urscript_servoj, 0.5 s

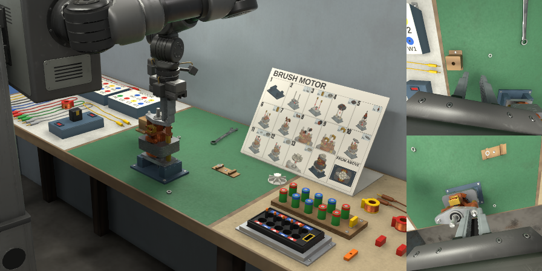R joints 97 10 -113 123 -68 -6 12, 384 -89 1069, 0 0 -100, 15 -99 0, 15. L joints 93 20 -116 91 -65 2 -23, 540 179 1033, 0 1 -100, -7 -100 -1, 26. Torso joints 926. Base. Camera -483 -1360 1678, 57 72 -40, 79 -61 1
servoj([1.6918, 0.1665, -1.9738, 2.1422, -1.1823, -0.1004, 0.2143]) # right
rq_move(220) # right
servoj([1.6216, 0.3501, -2.0280, 1.5911, -1.1359, 0.0357, -0.4068]) # left
rq_move(194) # left
set_torso([0.926])
set_base([0.000, 0.000, 0.0000])

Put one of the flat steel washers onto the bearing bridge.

servoj([1.6975, 0.1649, -1.9692, 2.1467, -1.1846, -0.0945, 0.2209]) # right
rq_move(197) # right
set_base([0.000, 0.000, 0.0001])
